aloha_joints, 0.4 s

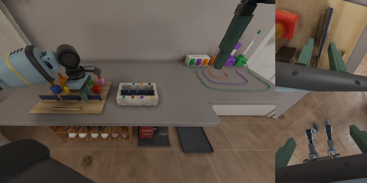R joints 161 26 -85 93 -53 108 -105, 422 -100 328, 0 0 -100, 0 -100 0, 110. L joints 113 72 -75 109 89 -96 -33, 473 401 40, 0 0 -100, -94 -35 0, 30. Torso joints 318. Base. Camera 220 30 405, 69 27 -67, 36 -93 0
[1.972, 1.256, -1.312, 1.900, 1.552, -1.670, -0.573, 0.27, 2.804, 0.451, -1.479, 1.624, -0.931, 1.885, -1.836, 1.00, 0.318, 0.000, 0.000, 0.000]

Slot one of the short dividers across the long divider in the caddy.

[1.970, 1.251, -1.315, 1.900, 1.544, -1.674, -0.569, 0.00, 2.803, 0.451, -1.479, 1.624, -0.931, 1.885, -1.836, 1.00, 0.318, 0.000, 0.000, 0.000]
